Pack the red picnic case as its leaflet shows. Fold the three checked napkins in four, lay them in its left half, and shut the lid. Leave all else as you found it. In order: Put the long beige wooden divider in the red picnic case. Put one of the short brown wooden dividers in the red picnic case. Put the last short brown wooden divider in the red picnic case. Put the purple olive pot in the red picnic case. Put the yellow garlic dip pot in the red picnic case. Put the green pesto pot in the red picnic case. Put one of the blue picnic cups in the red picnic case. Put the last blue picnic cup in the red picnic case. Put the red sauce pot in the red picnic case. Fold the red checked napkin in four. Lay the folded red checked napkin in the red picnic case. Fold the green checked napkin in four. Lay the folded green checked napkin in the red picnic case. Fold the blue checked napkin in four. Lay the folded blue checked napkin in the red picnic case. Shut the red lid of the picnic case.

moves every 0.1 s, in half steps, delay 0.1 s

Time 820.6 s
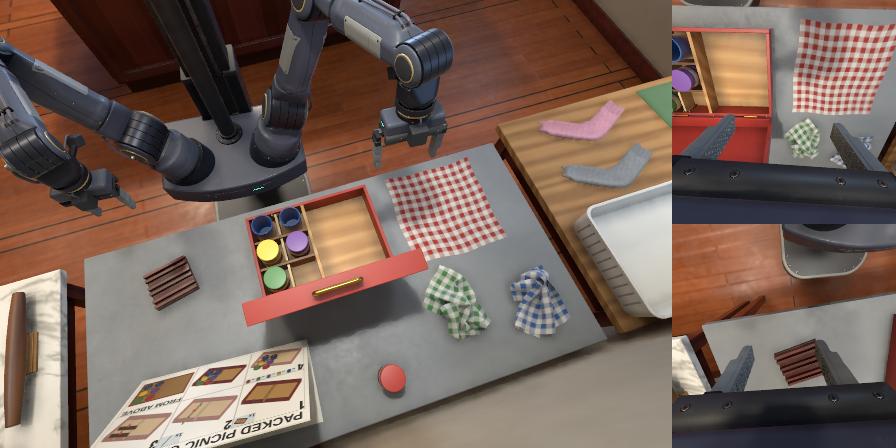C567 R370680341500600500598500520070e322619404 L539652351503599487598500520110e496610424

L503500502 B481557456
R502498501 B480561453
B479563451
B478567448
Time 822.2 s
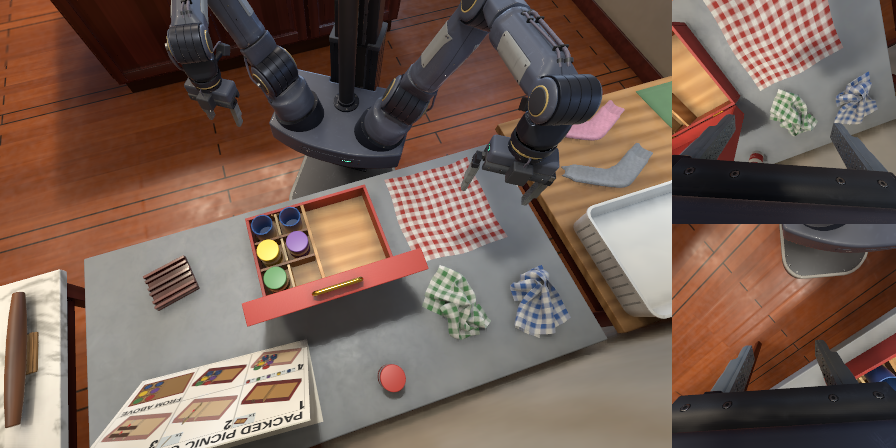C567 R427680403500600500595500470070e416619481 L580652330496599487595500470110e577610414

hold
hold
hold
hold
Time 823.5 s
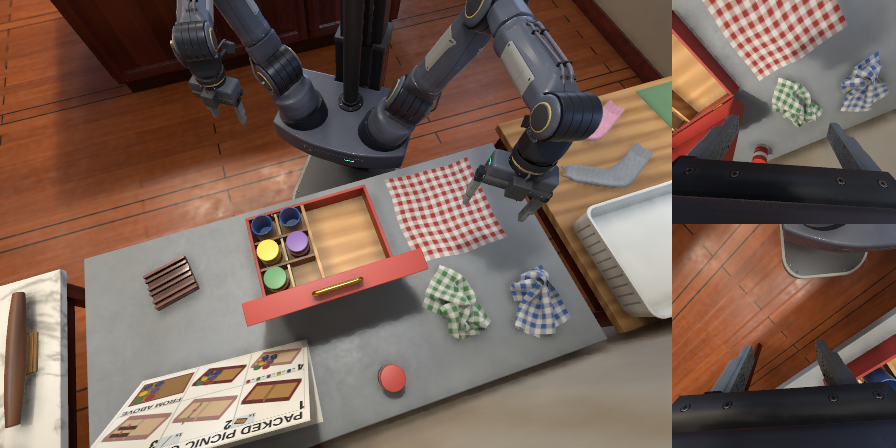C567 R428680404500600500595500469070e417619482 L579658321490597480593502463087e577611409

L487548423479518511500
L487548423479518511500
L487546426479518514500
L488546425479518514500
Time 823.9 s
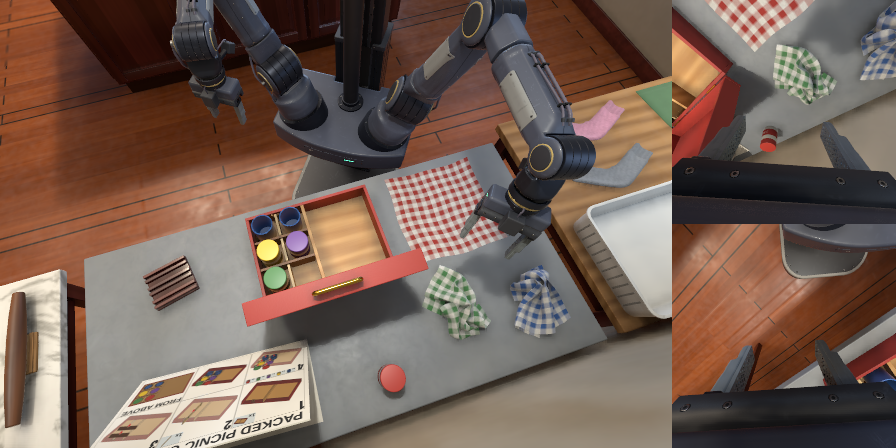C567 R428680404500600500595500469070e417619482 L576669304478592468587503451086e575613398

L487546423477518513500
L485544425477518513500
L485544425479516511500
L484544426480516512500
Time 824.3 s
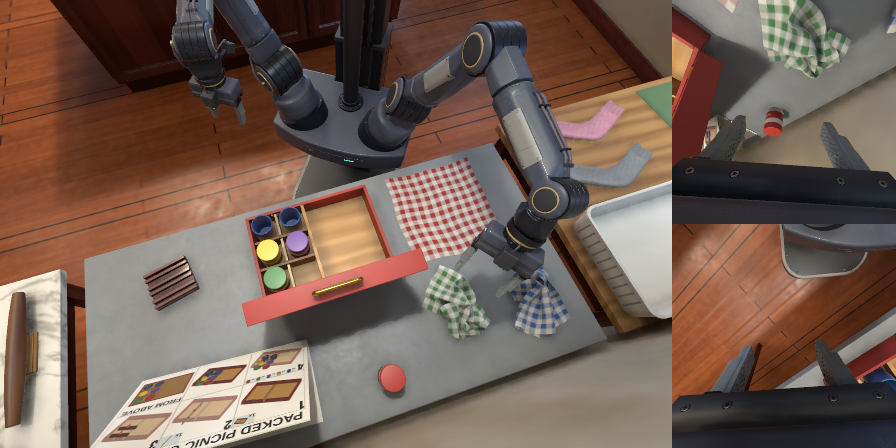C567 R428680404500600500595500469070e417619482 L573679287465584459579503439086e576620385

L480542431480516512500
L476540440481514511500
L465538447485510509500
L459534455489508507500
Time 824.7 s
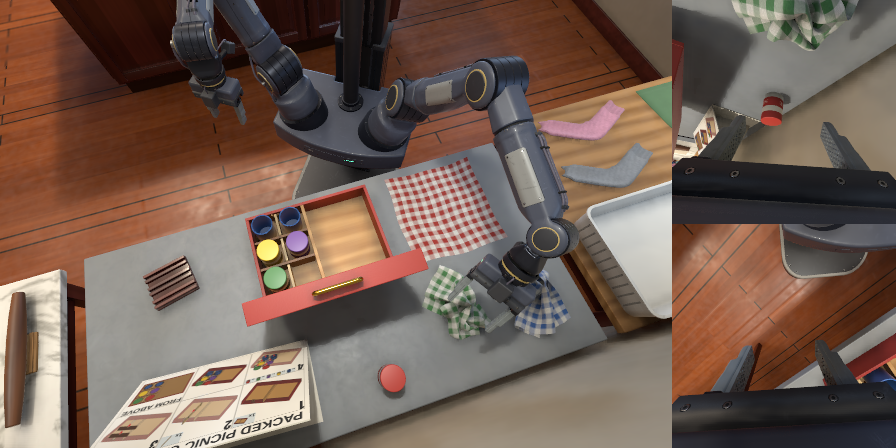C567 R428680404500600500595500469070e417619482 L569688273454575453572500430086e578628374

L454530461492506507500
L452528467495504506500
L449528470493504505500
L448530469493504505500
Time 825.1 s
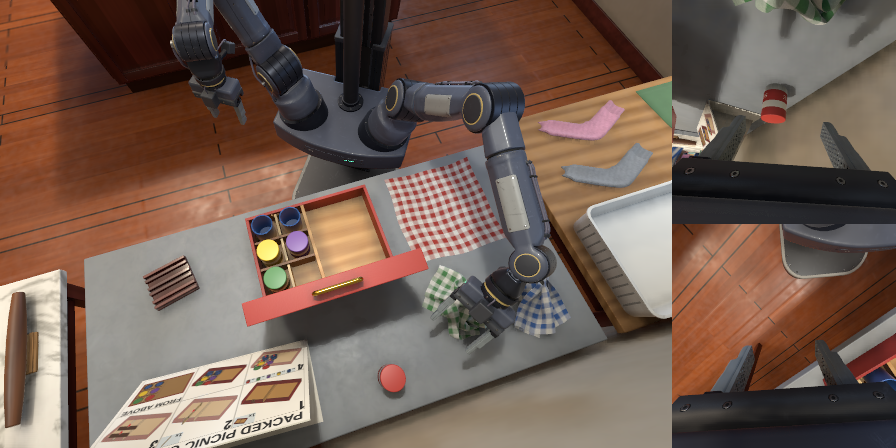C567 R428680404500600500595500469070e417619482 L559695264448570451569500427086e577635367

L451528469495502506500
L451526469495502506500
L455526473493502505500
L463520479495502503500
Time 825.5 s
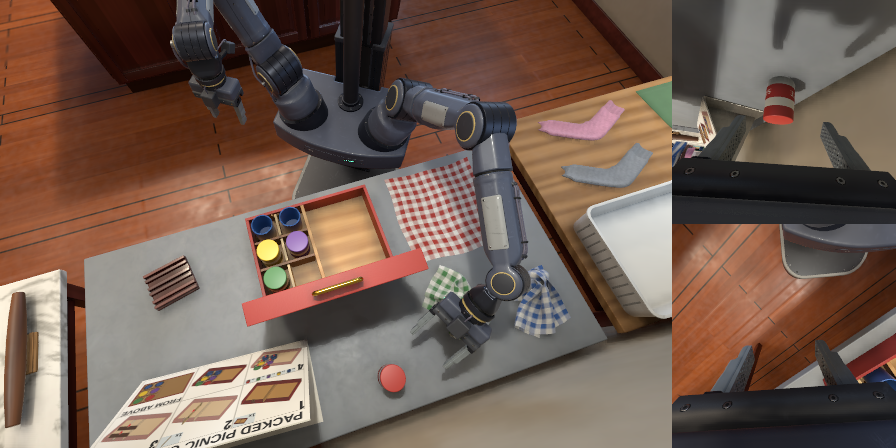C567 R428680404500600500595500469070e417619482 L548702257444566450567500426086e575641361

L473514486498502503500
L482508491
hold
hold
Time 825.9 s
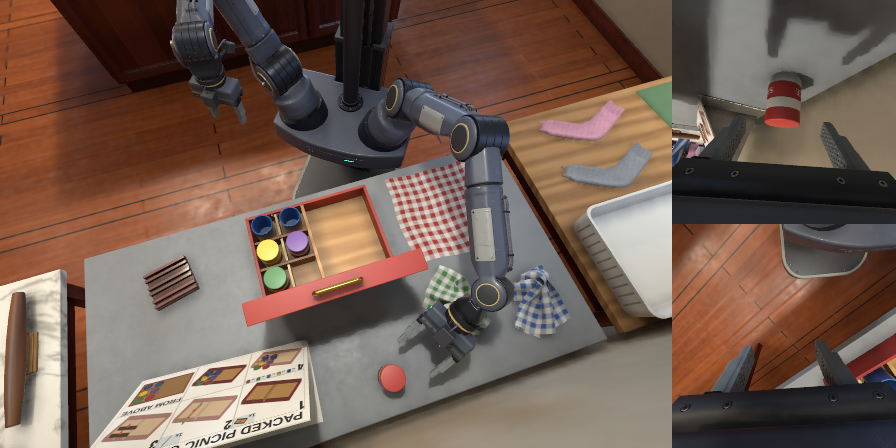C567 R428680404500600500595500469070e417619482 L543705254443565450566500425086e573644358

hold
hold
L497500498
L494504495
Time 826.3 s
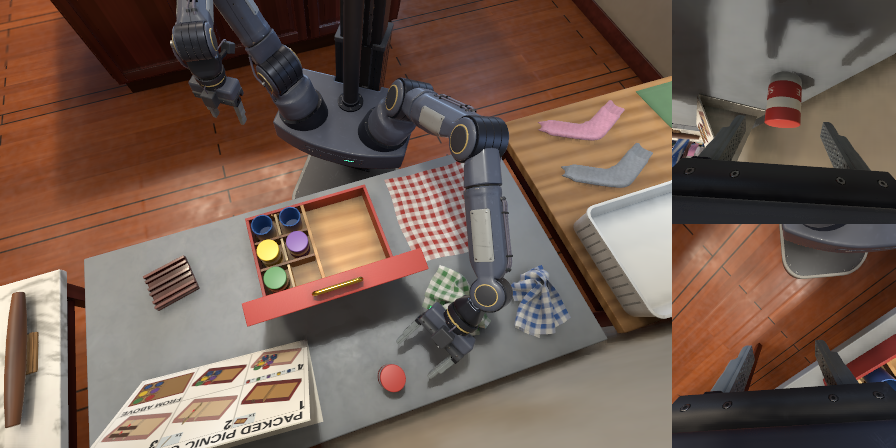C567 R428680404500600500595500469070e417619482 L543705254443565450566500425086e573644358

L487508490
L483510486
L476516481
L473518479
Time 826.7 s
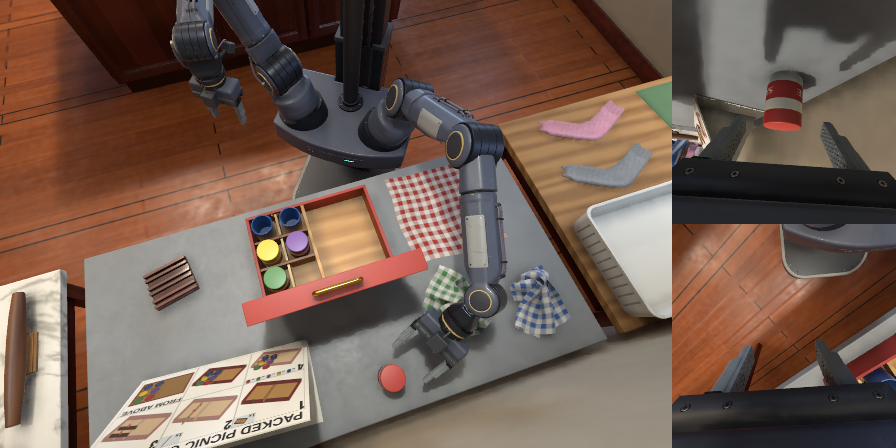C567 R428680404500600500595500469070e417619482 L539708250443565450566500425086e571648355

L473516479
L473514479
L475512480
L478508483
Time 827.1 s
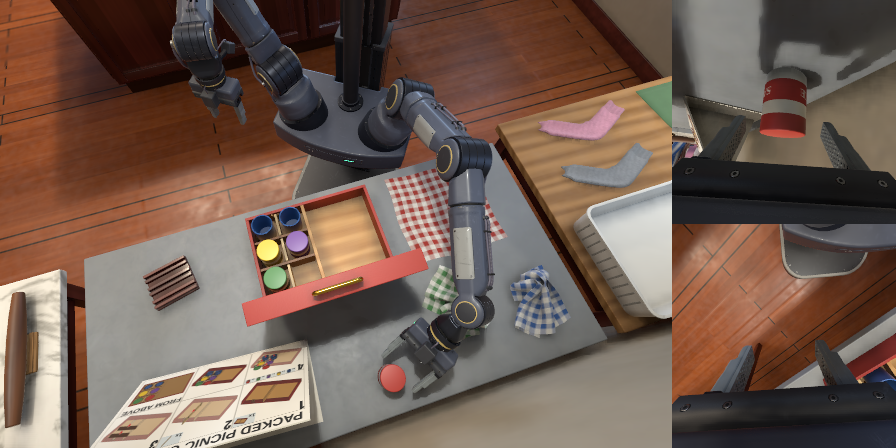C567 R428680404500600500595500469070e417619482 L533712245443565450566500425086e567654351

L481502485
L486500489
L489500494
L494500498
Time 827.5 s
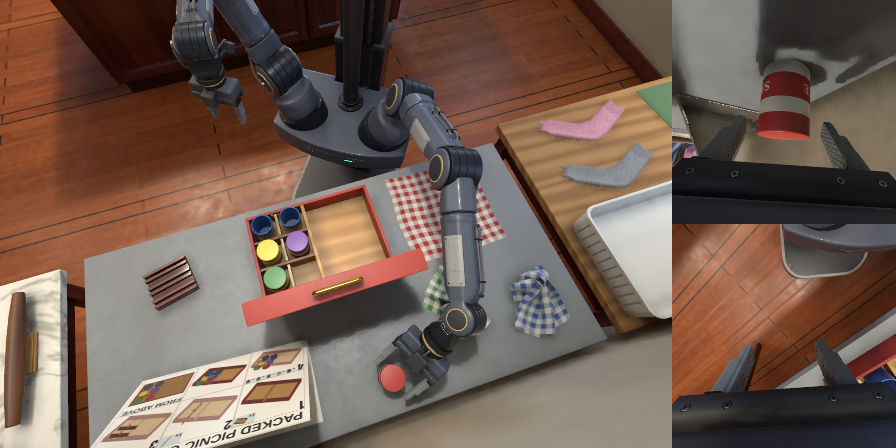C567 R428680404500600500595500469070e417619482 L530713242443565450566500425086e564658349

hold
L500498500
hold
hold
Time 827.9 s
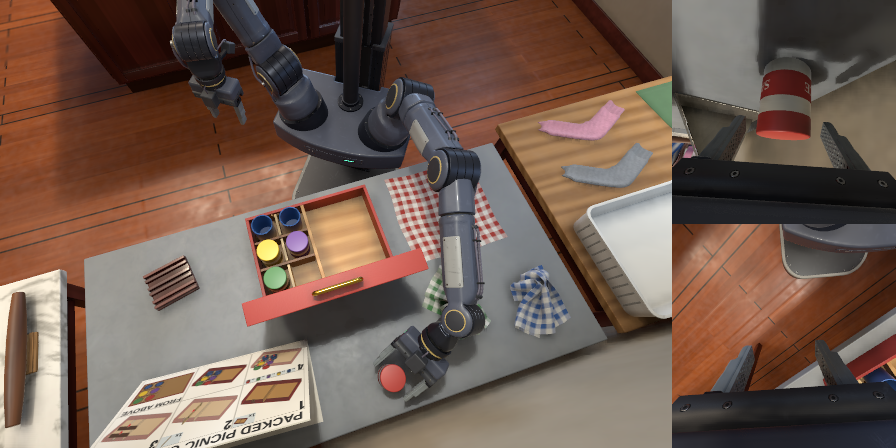C567 R428680404500600500595500469070e417619482 L530713242443565450566500425086e564658348

L500498503499500502464
hold
hold
hold
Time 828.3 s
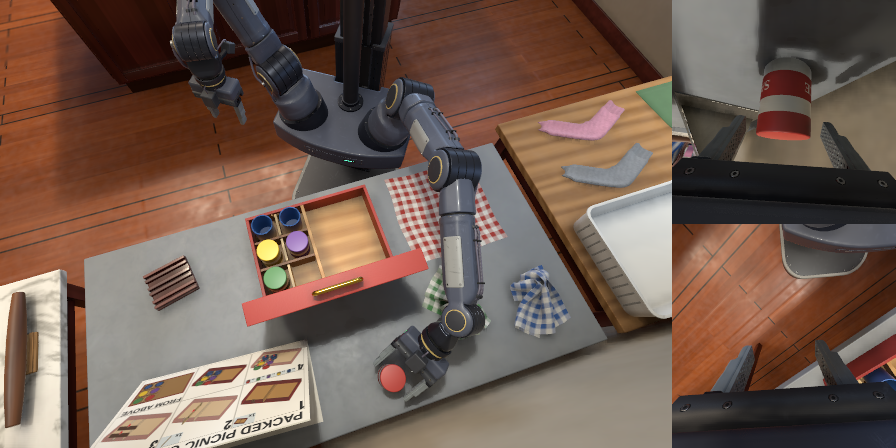C567 R428680404500600500595500469070e417619482 L530713242442564449566500425083e564658348

hold
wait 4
L499498502500500500490
hold
hold
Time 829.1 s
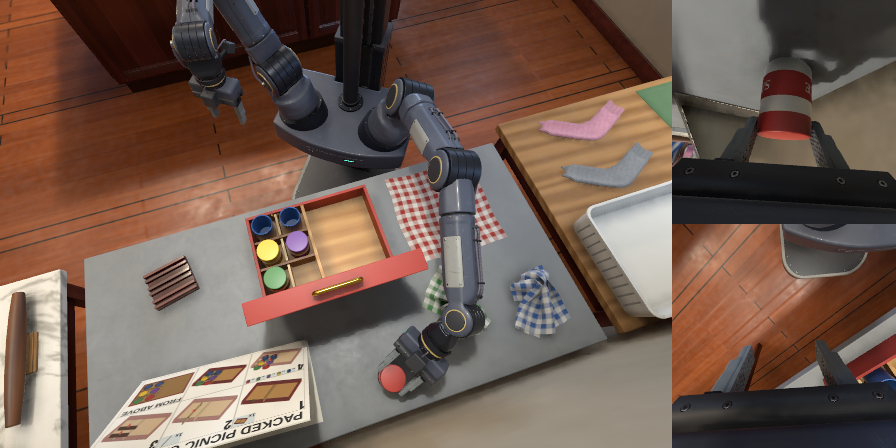C567 R428680404500600500595500469070e417619482 L530713242442564449566500425057e564658348

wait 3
L500494503
L502486504
L508476506
L516466512
L530462521
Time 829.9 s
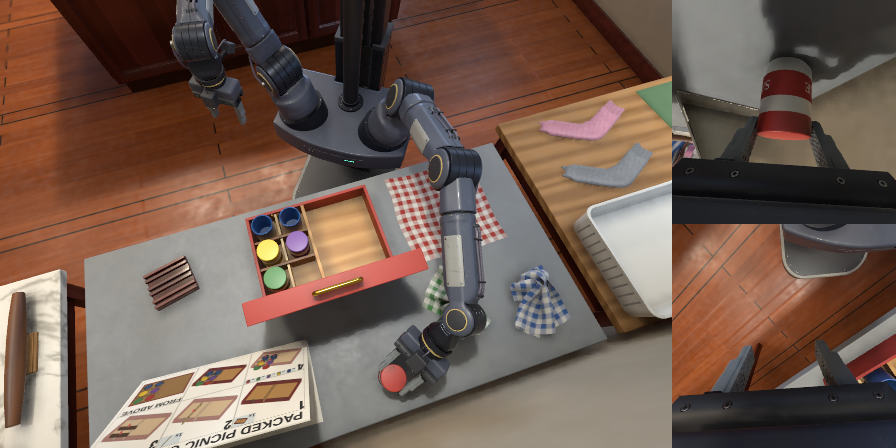C567 R428680404500600500595500469070e417619482 L531710243442564450566500425057e565655350

L542462531
L552466538e525456530
L558466543e528454532
L561468545
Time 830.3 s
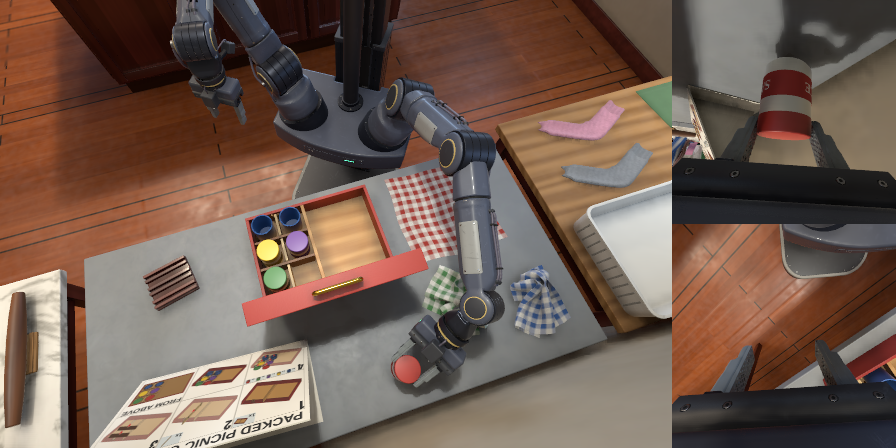C567 R428680404500600500595500469070e417619482 L540703249442564449566500425057e571645356

L563470547
L562470551
L556470552
L550472557
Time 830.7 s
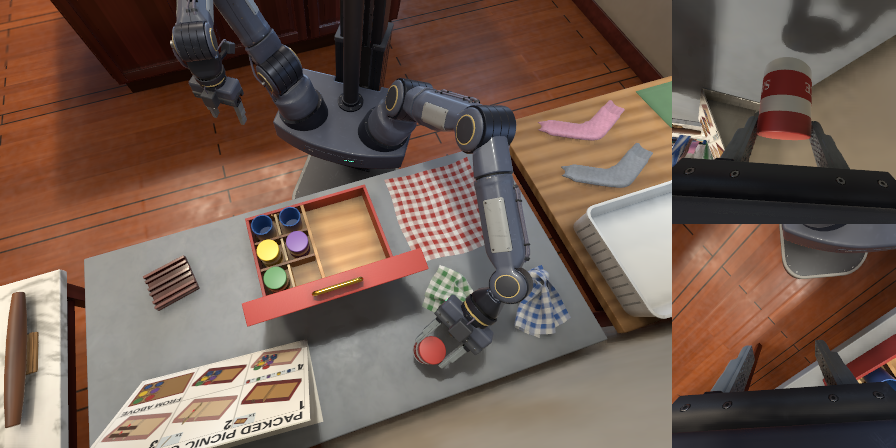C567 R428680404500600500595500469070e417619482 L553697259442564449566500425057e578637365

L543474562
L538476568
L532476573
L523478574
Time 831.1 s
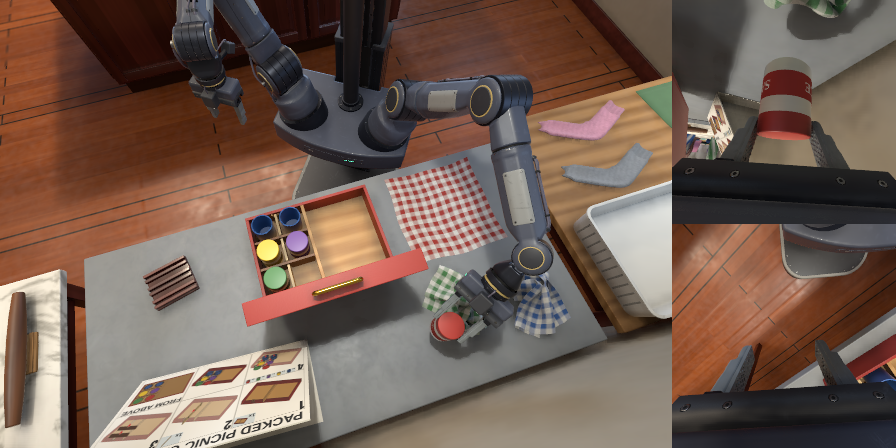C567 R428680404500600500595500469070e417619482 L562692273442564449566500425057e583628377

L517482575
L508486577500502500500
L497488579
L487490579
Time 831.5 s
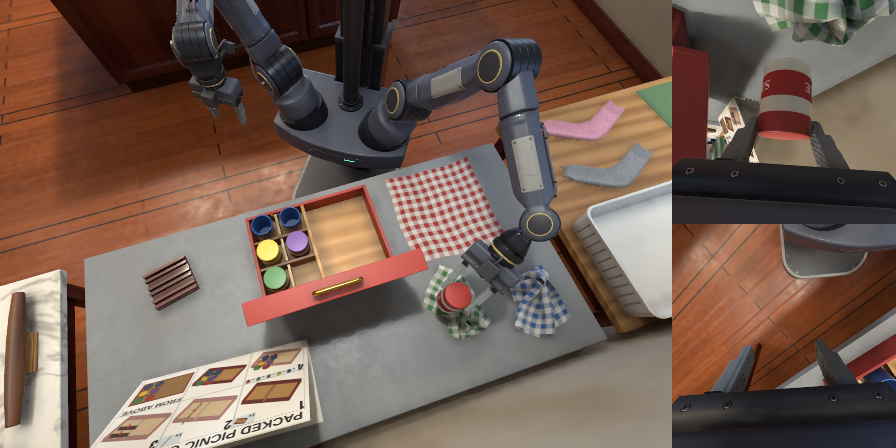C567 R428680404500600500595500469070e417619482 L565689289442564449566500425057e584619391

L480494581
L477494578
L475494574
L465496567500500500500
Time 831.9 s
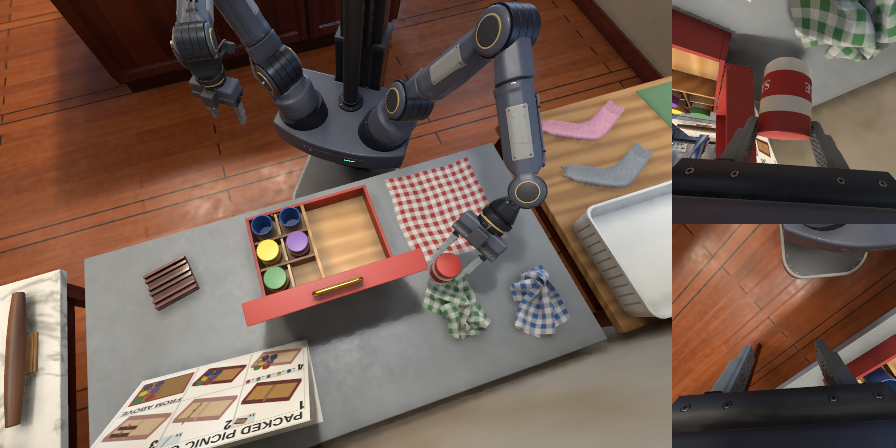C567 R428680404500600500595500469070e417619481 L561688305442564449566500425057e582613405

L457496561
L450496550501498498500
L444496545500496500500
L442498541500496500500
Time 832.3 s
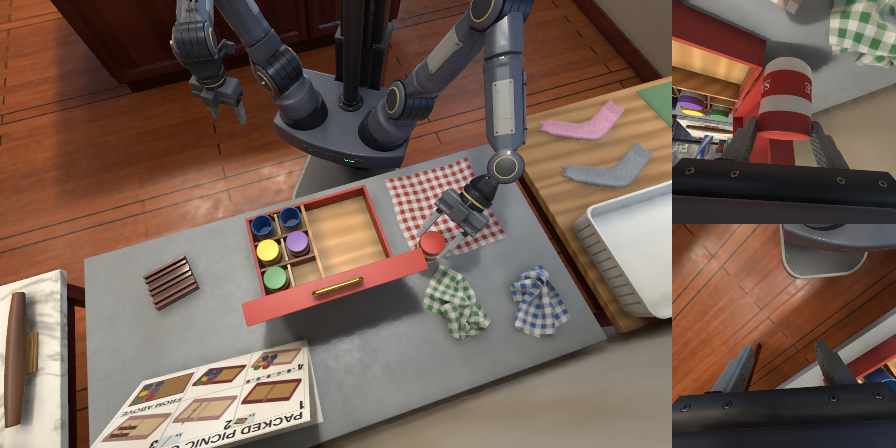C567 R428680404500600500595500469070e417619481 L551688317444565449567500426057e580610417

L441498540500496500500
L440498537500496500500
L440496534500496500500
L440496524500494500500
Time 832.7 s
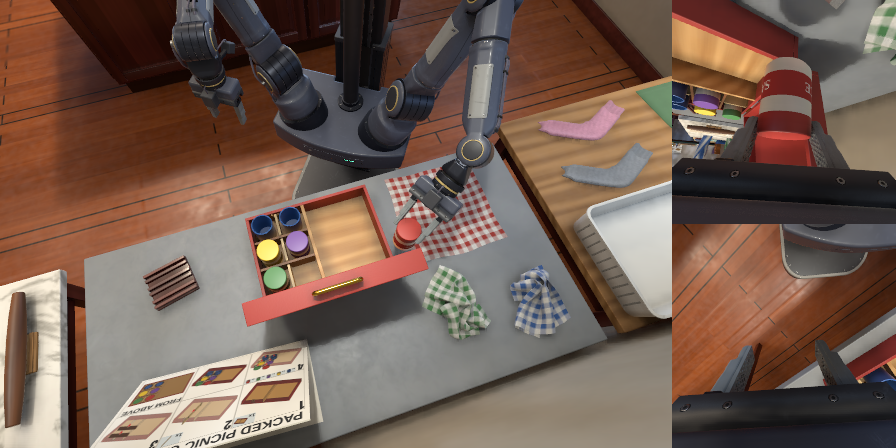C567 R428680404500600500595500469070e417619481 L538688325445565447570499428057e579610424

L442498513499492502500
L440498501499492502500
L442498493502492501500
L447498486502492501500
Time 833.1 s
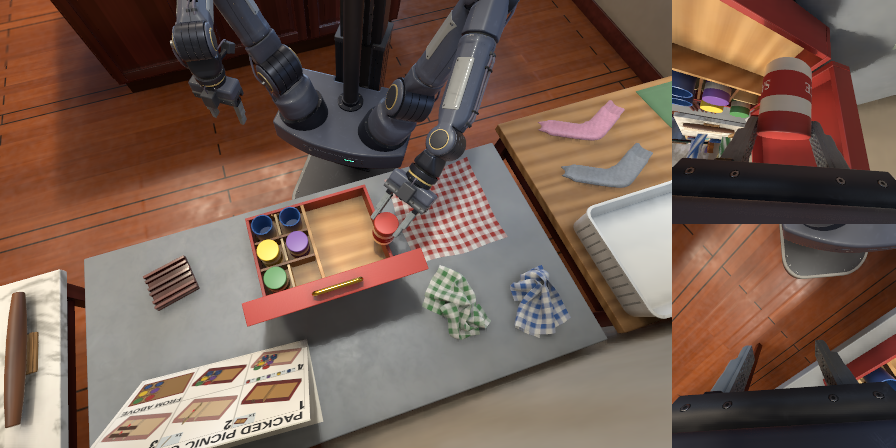C567 R428680404500600500595500469070e417619482 L525688327449564443574499432057e580610422

L450498486500490500500
L451496487500492500500
L454496487499492502500
L457496487499492502500
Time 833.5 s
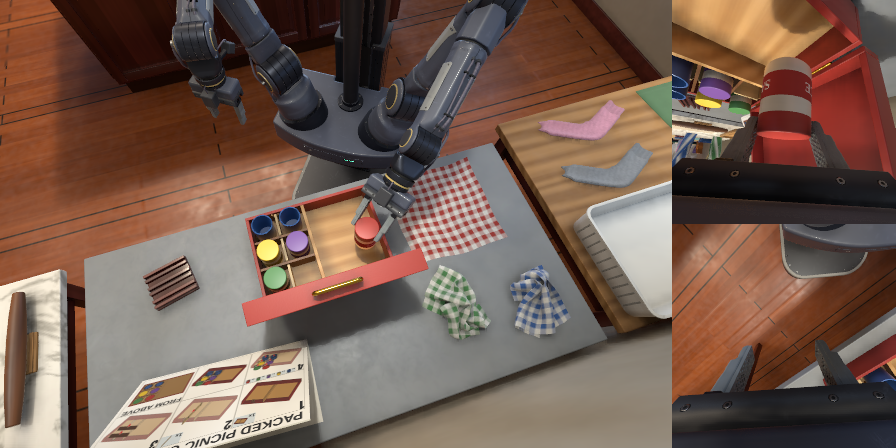C567 R428680404500600500595500469070e417619482 L514688323452565441578499437057e580611414

L454496487499492502500
L450498486500490500500e465496467
L447498484500490500500
L442496483499490502500
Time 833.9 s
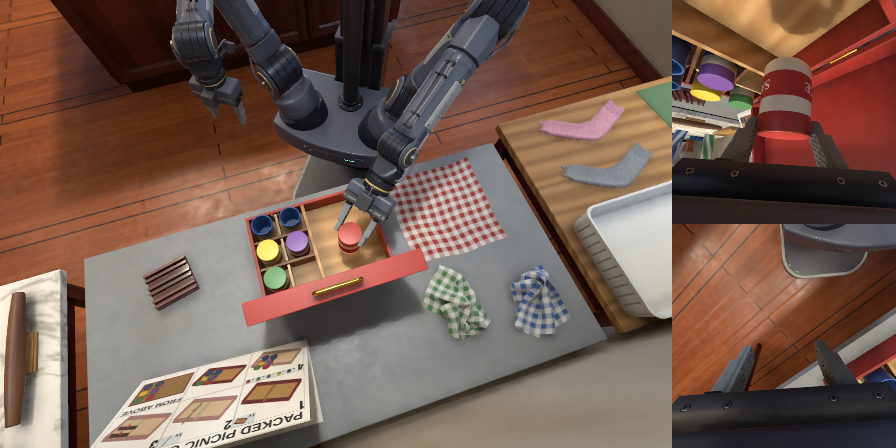C567 R428680404500600500595500469070e417619482 L504688320456565438581499442057e573610406

L444496481499488502500
L449498480500488500500
L452498480500486500500
L457500477499486502500
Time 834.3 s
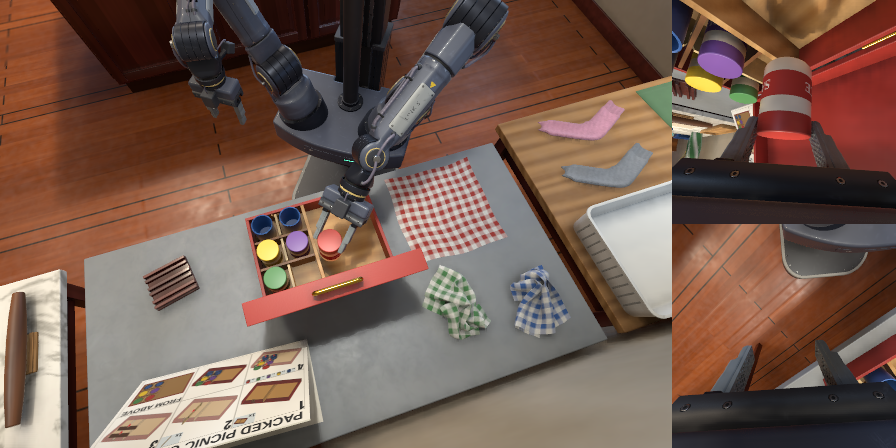C567 R428680404500600500595500469070e417619482 L492688315462565434586499449057e562610399

L460500476499486502500
L464500474500486500500
L467500477500488500500
L469500481499490502500
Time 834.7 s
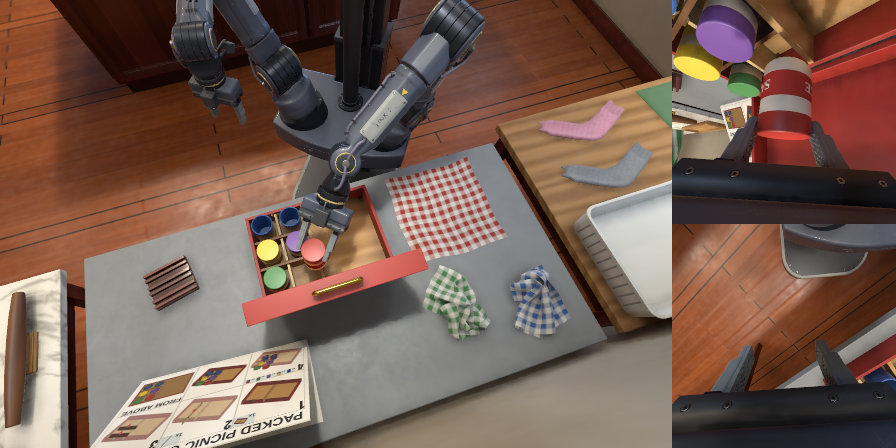C567 R428680404500600500595500469070e417619482 L483689309469565430591499459057e551611394

L478500485499492502500
L485498490500494500500
L494498495
hold
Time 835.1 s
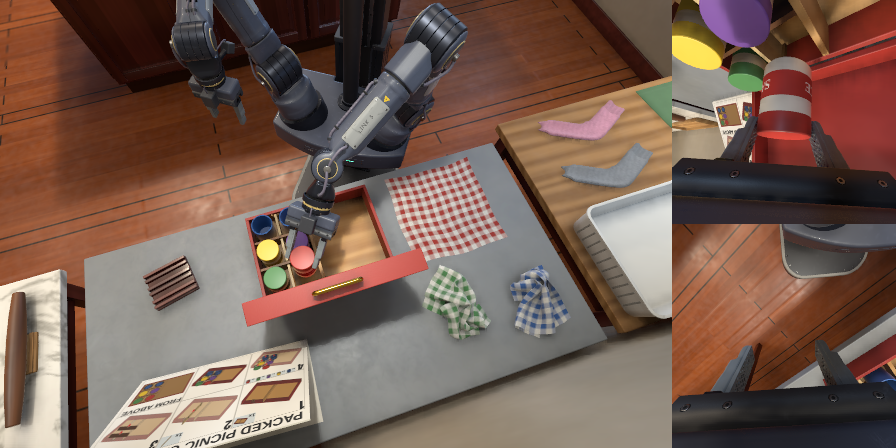C567 R428680404500600500595500469070e417619482 L478689306473565429593500464057e546613392

hold
L502496501
hold
L502498501
L502502501
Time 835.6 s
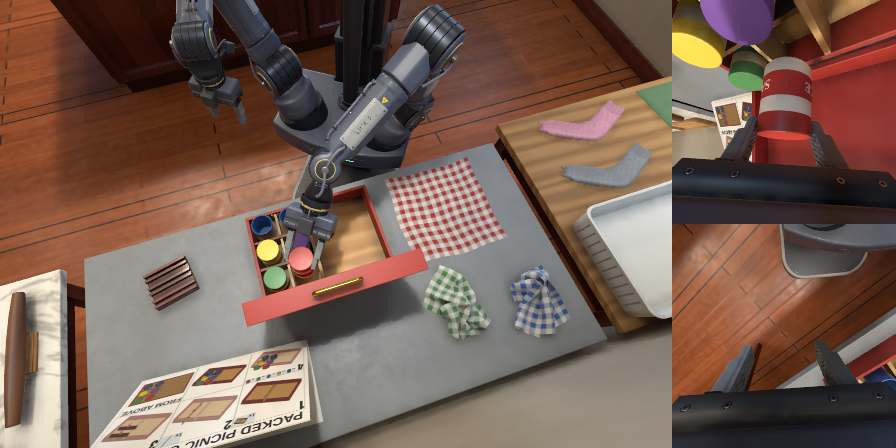C567 R428680404500600500595500469070e417619482 L478689306473564429593500464057e546613392

L502508501
L502510501499498502500
L503508500
L502508501
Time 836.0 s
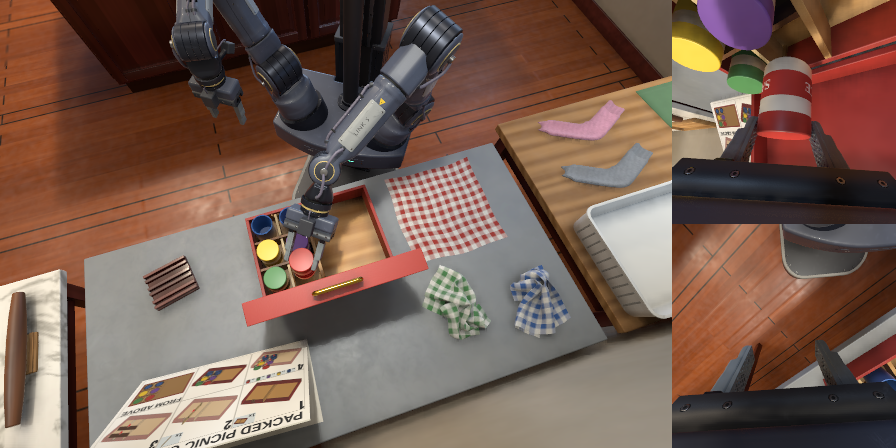C567 R428680404500600500595500469070e417619482 L478691305473564428594500465057e545613391

L502510501
L502510501
L502508501
L502508501
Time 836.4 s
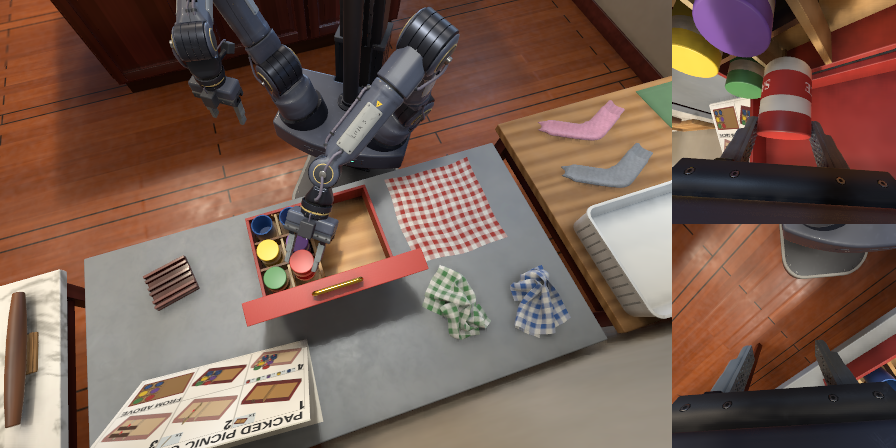C567 R428680404500600500595500469070e417619482 L478694305473564428594500465057e543613391

L502510501
L500510503
L500510503
L502508501
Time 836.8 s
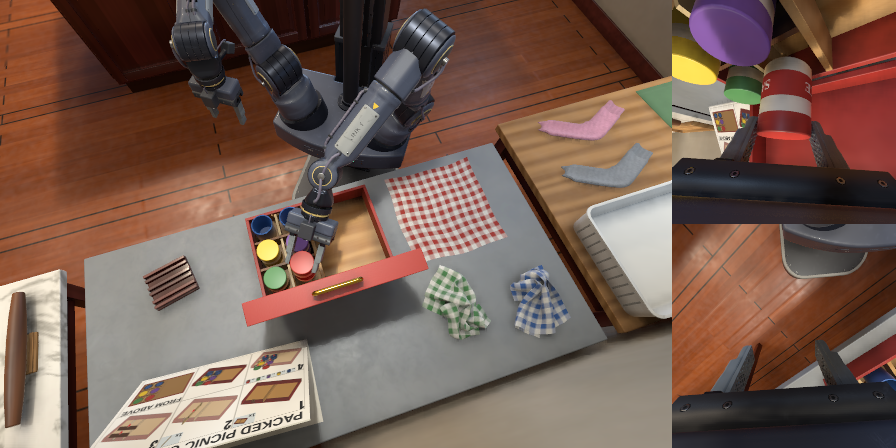C567 R428680404500600500595500469070e417619482 L478696305473564428594500465057e542614391

L504508501
L503508502
L502508501
L502508501
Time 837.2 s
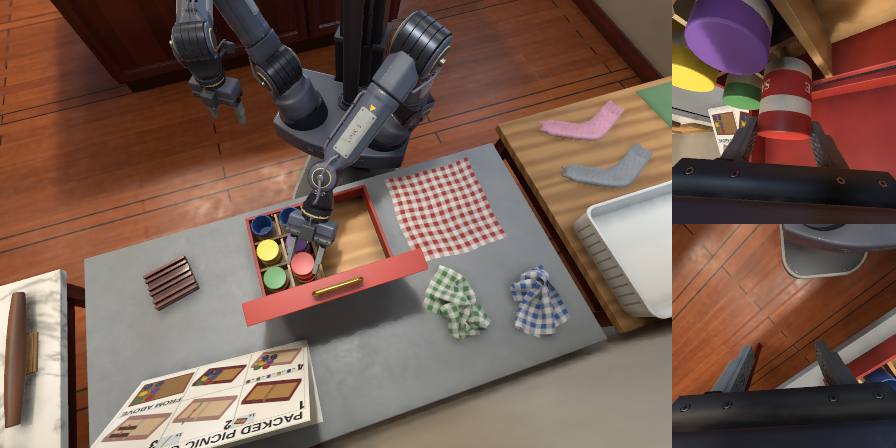C567 R428680404500600500595500469070e417619482 L478699305473564428594500465057e540614390

L502510501
L502510501
L503510502
L503508502
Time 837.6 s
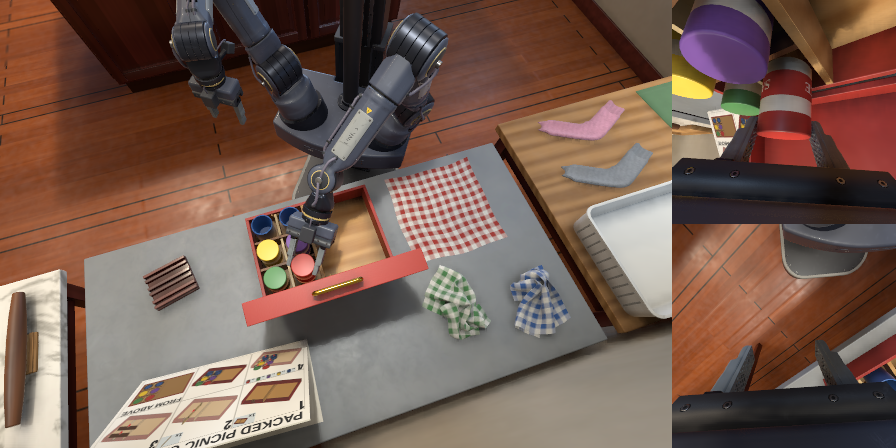C567 R428680404500600500595500469070e417619482 L478702305473564428594500465057e539615389

L500508503
L500508503
L502508501
L502508501
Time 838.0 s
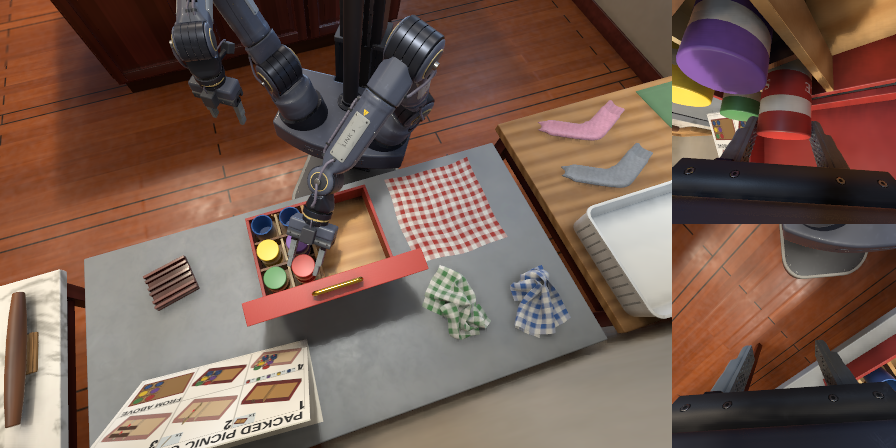C567 R428680404500600500595500469070e417619482 L478704305473564428594500465057e537615389

L502510501
L502510501
L503508502
L503508502
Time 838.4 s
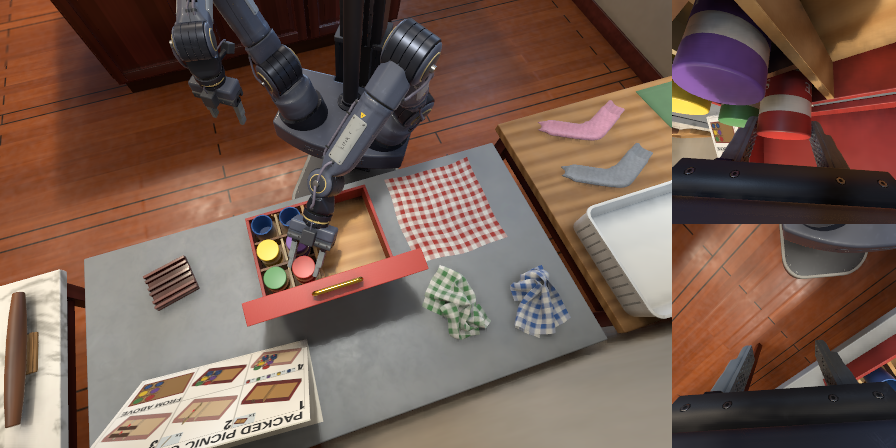C567 R428680404500600500595500469070e417619482 L478706305473564428594500465057e536616388

L502508501
L502510501
L502510501
L502508501
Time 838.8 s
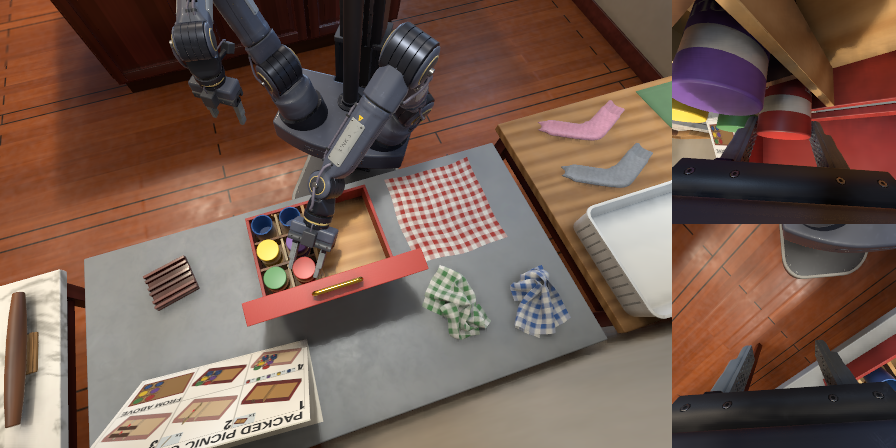C567 R428680404500600500595500469070e417619482 L478709305473564428594500465057e535617386

L502508501
L503508502
L503504502
hold
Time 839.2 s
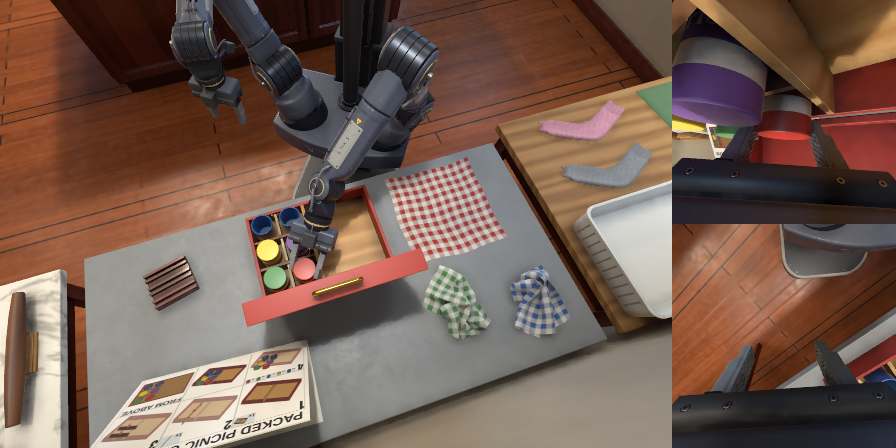C567 R428680404500600500595500469070e417619482 L478711305473564428594500465057e535618385

L502500501
hold
L502500501500500500511
hold
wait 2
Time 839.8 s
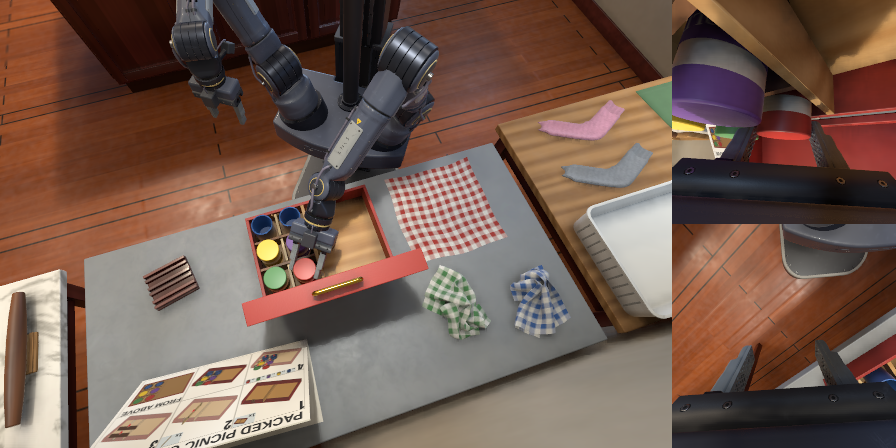C567 R428680404500600500595500469070e417619482 L478711305473564428594500465068e535618385

hold
L502494504e495496509
L503488505
L505478509
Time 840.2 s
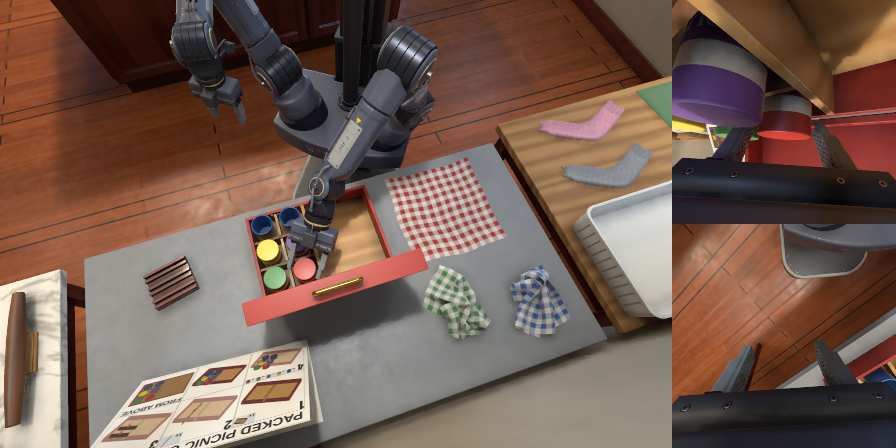C567 R428680404500600500595500469070e417619482 L478710306473564428594500465068e535617386

L508468516
L510458520
L511448524
L513442528
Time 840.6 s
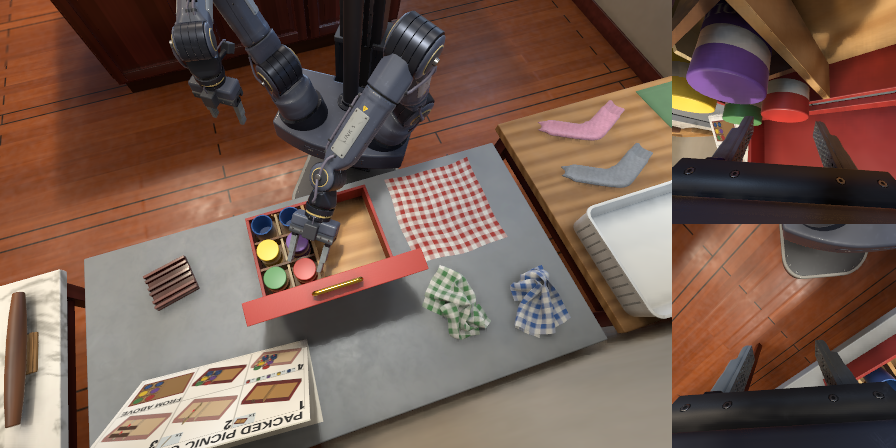C567 R428680404500600500595500469070e417619482 L480702309473564428594500465068e540613392

L514438534503500500492
L522440540507498498500
L530446549514498496500
L541458561521500493500
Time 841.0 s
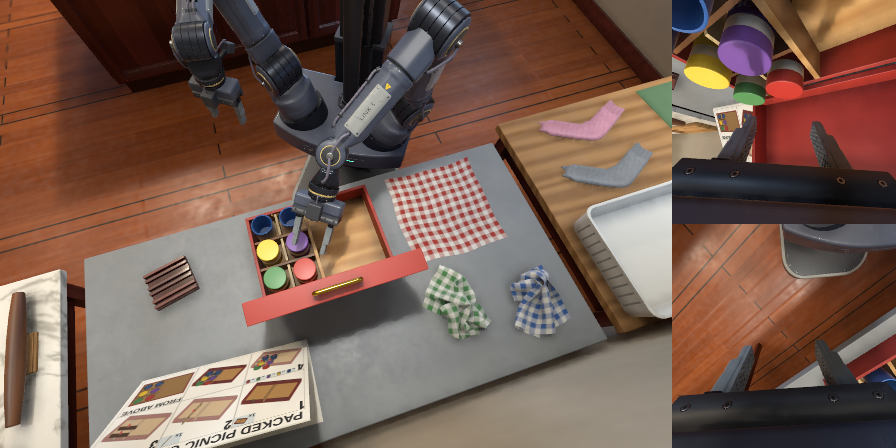C567 R428680404500600500595500469070e417619482 L484689318475568431594500466060e553609400

L548468571526500490500
L555474579531498489500
L560478583536498487500
L560478585537498486500
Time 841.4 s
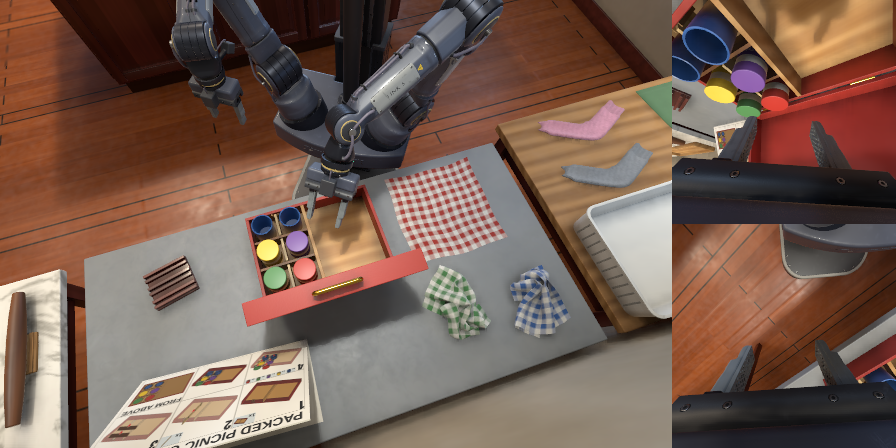C567 R428680404500600500595500469070e417619481 L495683334480583448594501466060e568609407

L560480583537498486500
L558478581536498487500
L561478584537496488500
L560478583536496487500
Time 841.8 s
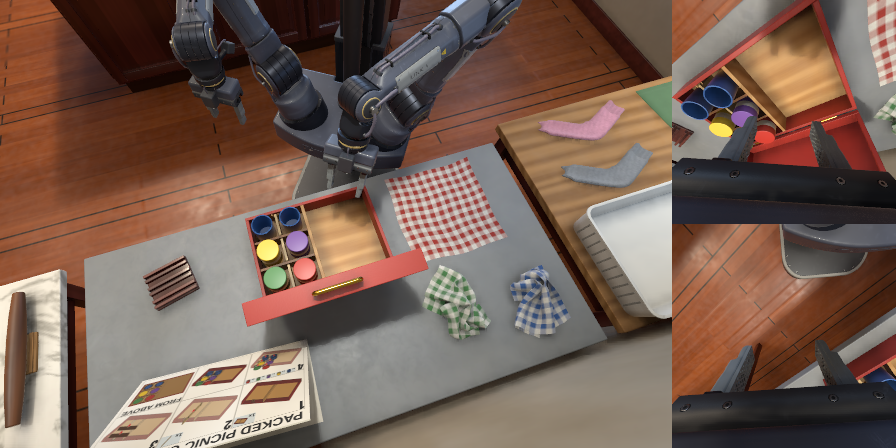C567 R428680404500600500595500469070e417619481 L507678352489595471595501467060e577610414

L561476584537498486500
L555476576534498486500
L548480566529498489500
L536486548520498490500
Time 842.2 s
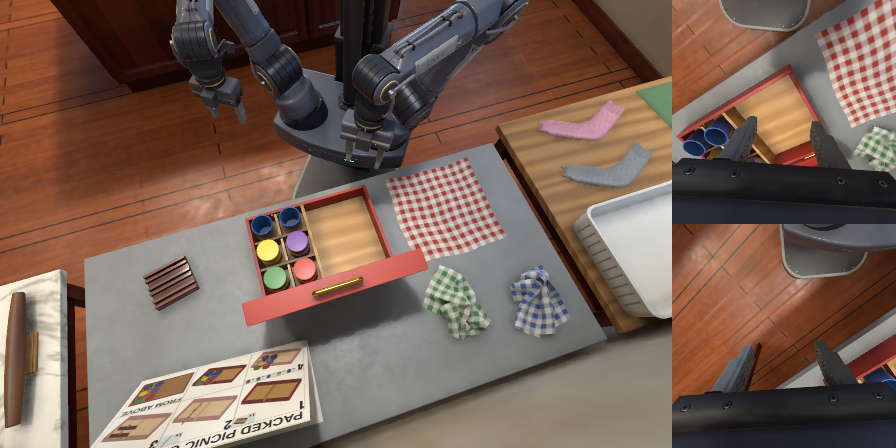C567 R428680404500600500595500469070e417619481 L518674368497600494595501468060e583611419

L525490530513498493500
L512496514
hold
hold
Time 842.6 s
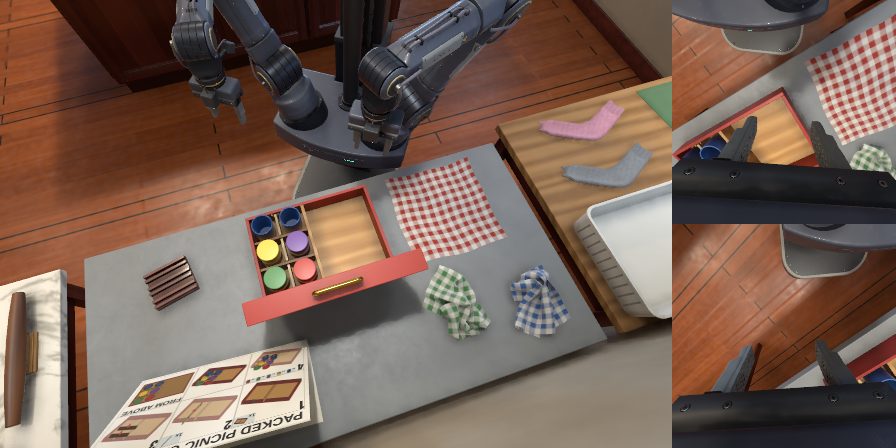C567 R428680404500600500595500469070e417619482 L521673373500600500595500469060e584612420

hold
hold
hold
L503500500
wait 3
